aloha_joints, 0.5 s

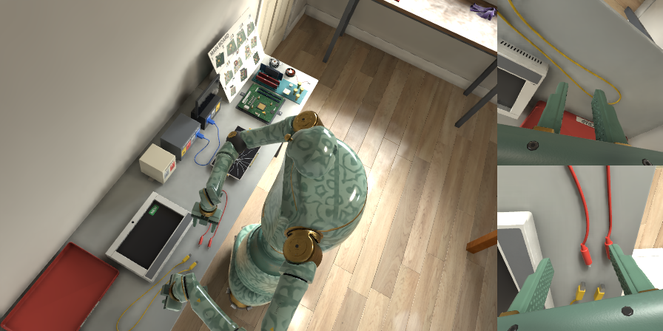R joints 58 5 -77 95 87 -107 34, 377 81 69, 3 20 -98, -99 16 1, 66. L joints 61 76 -68 115 87 -80 65, 457 383 141, 34 0 -94, 0 100 0, 29. Torso joints 368. Base. Camera 350 618 1525, -7 -51 -86, -98 -12 15
[1.067, 1.324, -1.190, 2.012, 1.523, -1.401, 1.134, 0.27, 1.009, 0.093, -1.345, 1.650, 1.514, -1.859, 0.601, 0.60, 0.368, 0.000, 0.000, 0.000]

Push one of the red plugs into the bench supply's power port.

[1.066, 1.323, -1.190, 2.012, 1.522, -1.401, 1.135, 0.27, 0.992, 0.082, -1.348, 1.613, 1.485, -1.829, 0.518, 0.62, 0.368, 0.000, 0.000, 0.000]
